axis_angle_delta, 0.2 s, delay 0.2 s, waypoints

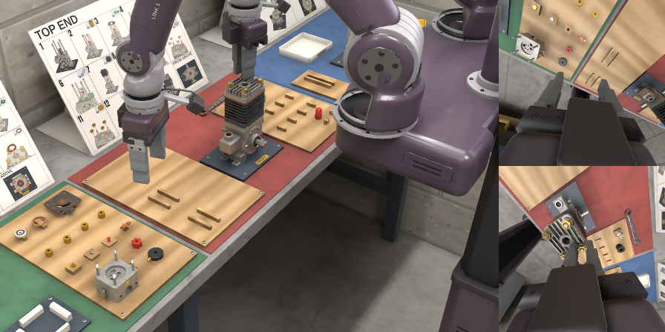R 462 -28 1061, 0 0 -100, 95 -31 0, 19. L 422 318 1034, 0 0 -100, 34 -94 0, 68. Base. Camera -291 1036 1771, 46 -66 -59, -82 -58 2

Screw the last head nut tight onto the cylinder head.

right position: 0.0 0.0 0.0; rotation: 0.00 -0.01 1.00 54.2
left position: 0.0 -0.1 0.0; rotation: 0.14 0.99 0.05 0.3
base: 0.0 0.0 0.0
